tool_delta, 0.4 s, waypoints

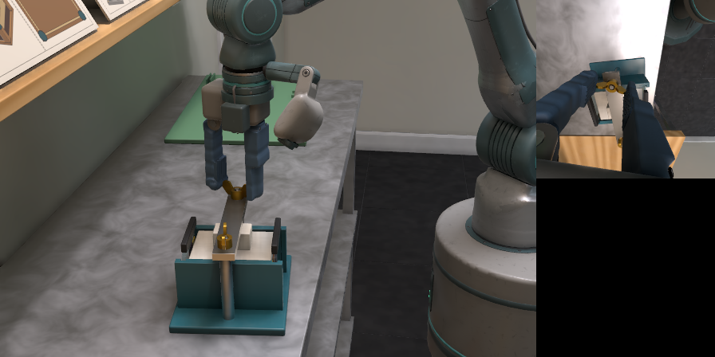R -34 438 945, 0 100 1, 90 0 -45, 44. Base. Camera 574, -1 41 91, 100 2 0

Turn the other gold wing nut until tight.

R493498500500500534490
